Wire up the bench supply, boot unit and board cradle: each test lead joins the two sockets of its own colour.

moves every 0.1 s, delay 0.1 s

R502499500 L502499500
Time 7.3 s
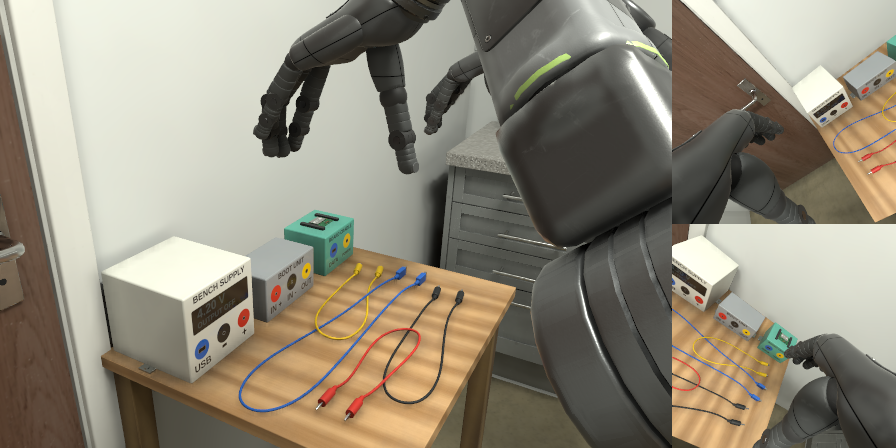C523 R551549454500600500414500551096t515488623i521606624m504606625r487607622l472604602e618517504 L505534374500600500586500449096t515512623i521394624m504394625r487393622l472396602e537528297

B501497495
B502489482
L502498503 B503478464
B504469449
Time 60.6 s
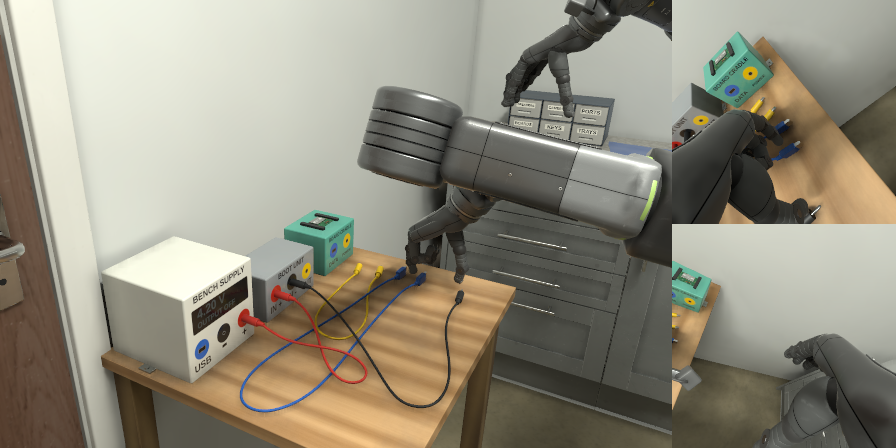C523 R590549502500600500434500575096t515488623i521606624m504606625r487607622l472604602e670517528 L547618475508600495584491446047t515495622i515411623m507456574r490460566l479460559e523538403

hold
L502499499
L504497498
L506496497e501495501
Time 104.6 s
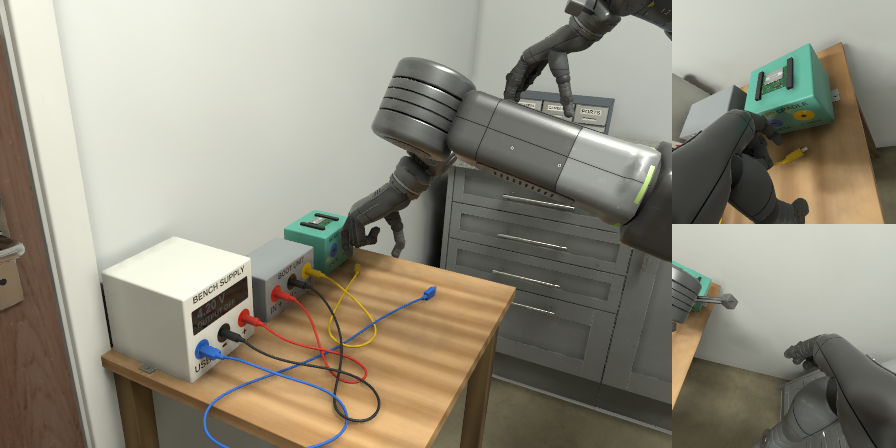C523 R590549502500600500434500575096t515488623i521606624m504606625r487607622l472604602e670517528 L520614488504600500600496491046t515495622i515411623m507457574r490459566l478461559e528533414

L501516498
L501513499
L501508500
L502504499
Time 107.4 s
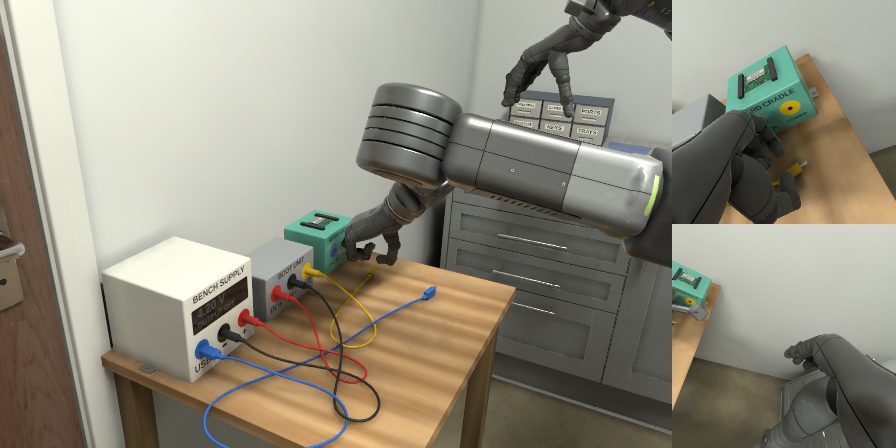C523 R590549502500600500434500575096t515488623i521606624m504606625r487607622l472604602e670517528 L520619487506599513593499463009t517470606i518436608m507456575r490459566l479461559e523538402

hold
L501502497500496501500
L501506496500491501500
L501508495500489501500
L501508496500490500500
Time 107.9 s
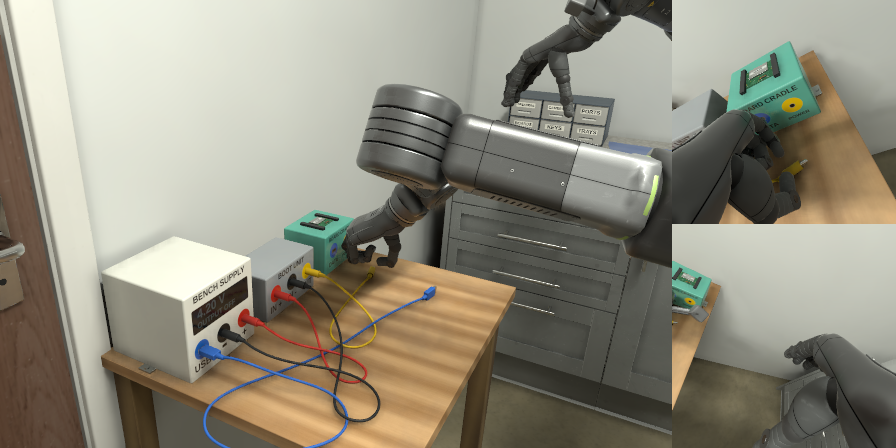C523 R590549502500600500434500575096t515488623i521606624m504606625r487607622l472604602e670517528 L520620486504599513595500468009t517470606i518436608m507456575r490459566l479461559e523539403

L501509497500493500500
L501510498t500497500i500503500
L500508499t500495500i500505500
L500504500
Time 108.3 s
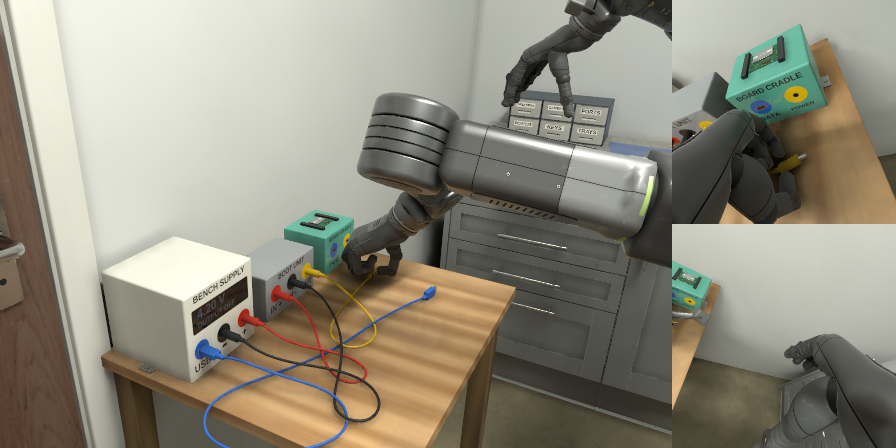C523 R590549502500600500434500575096t515488623i521606624m504606625r487607622l472604602e670517528 L520625485503599513598500478009t517470606i518436608m507456575r490459566l479461559e523541405

Li500505500
Li501505500
Lt500499500i500503500
Lt501496496i501506496m500500498r500500499l500500499
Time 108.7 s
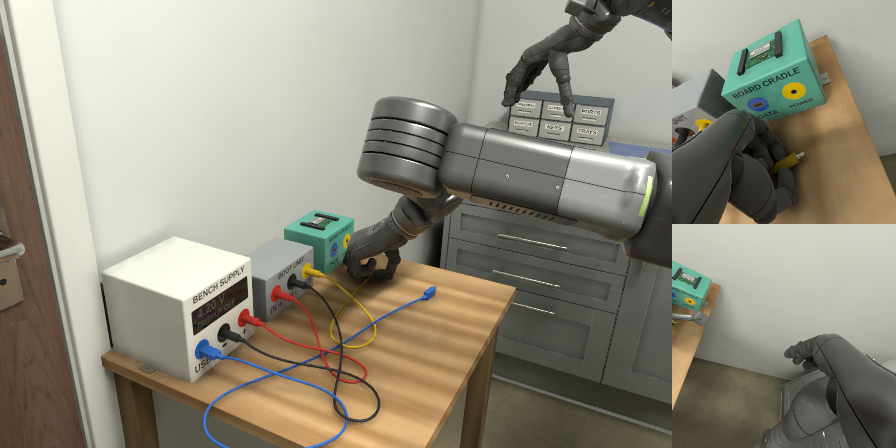C523 R590549502500600500434500575096t515488623i521606624m504606625r487607622l472604602e670517528 L520626485503599514598500478002t517466607i518441608m507456575r490459566l479461559e523542406

Lt502488492i503513491m500500497r500500497l500500497
Lt503481488i504518487
L501498500t502482490i503516490m500500497r500500497
L501492499t502481490i504518490m500500497r500500497l501499498
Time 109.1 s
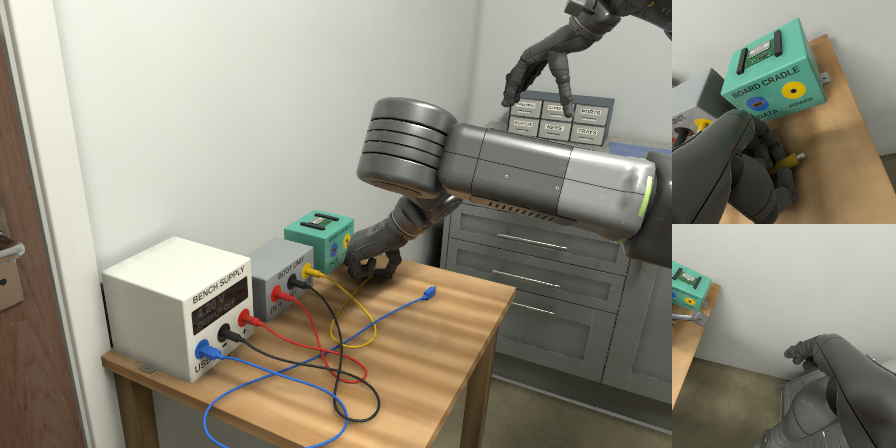C523 R590549502500600500434500575096t515488623i521606624m504606625r487607622l472604602e670517528 L520626485503599513598500478000t518464605i519444606m507456572r490460564l479461557e523542406

L501484499500499500500m500500497l501499498
L501477500500491500500i504518488m500500497r500500497l501499498
L502474501500483498500t503481488i504518487m500500497r500500497l500500498
L503476501500476495500e506490513
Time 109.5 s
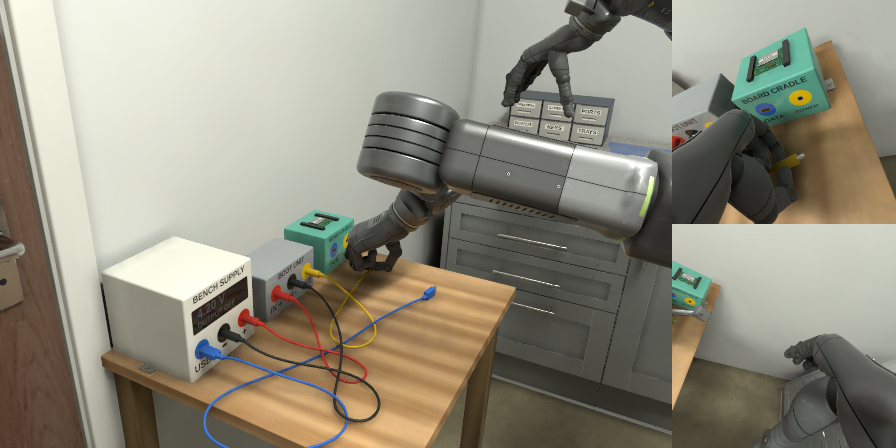C523 R590549502500600500434500575096t515488623i521606624m504606625r487607622l472604602e670517528 L520621485502599514599500483000t517464605i519444608m507456569r490460561l479460555e523540405

L503480501500471492500m500500497r500499497l500500498e507492516
L506485502501470490500e506496515
L509489503503470490500m500500497l500499498e505500514
L512493503504470490500e504504513
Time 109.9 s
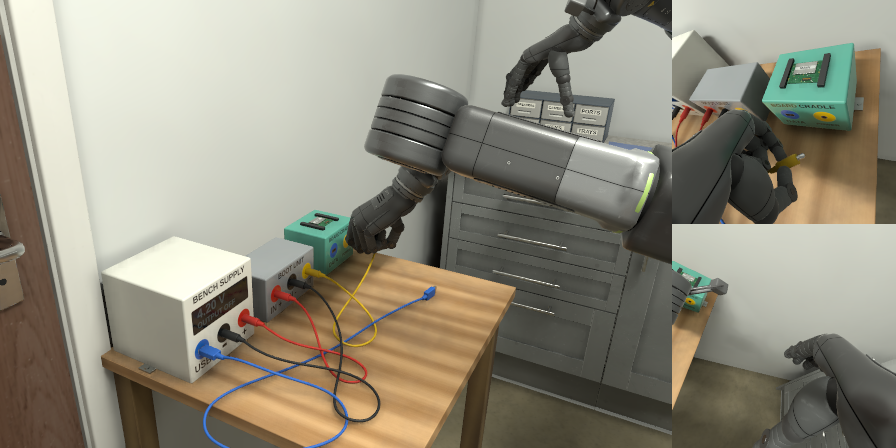C523 R590549502500600500434500575096t515488623i521606624m504606625r487607622l472604602e670517528 L521613486507598516597490521000t517464605i519444608m507456565r490459558l479460552e526537411

L514495504504470491500m500499498r500499499e504505512
L514498505505470491500e504505512
L513502507506471492500
L505507508506477494500
